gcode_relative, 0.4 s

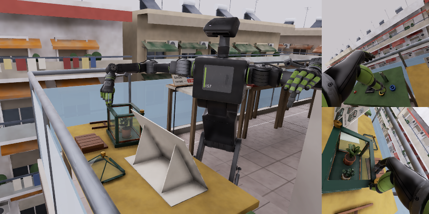R 270 -610 210, 0 0 -100, 92 40 0, 38, tips 15 20 125, 23 73 125, 6 73 125, -10 40 66, -22 39 59. L 533 330 442, 54 -31 -78, -78 16 -60, 96, tips 15 12 123, 21 -106 124, 4 -106 125, -13 -107 122, -28 -104 102. Base. Camera 1352 274 609, -86 -42 -29, -45 89 3

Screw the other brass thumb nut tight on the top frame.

T1 G91 G1 X-0.5 Y-4.5 Z18.1 A0.0 B0.0 C0.0 S38.1
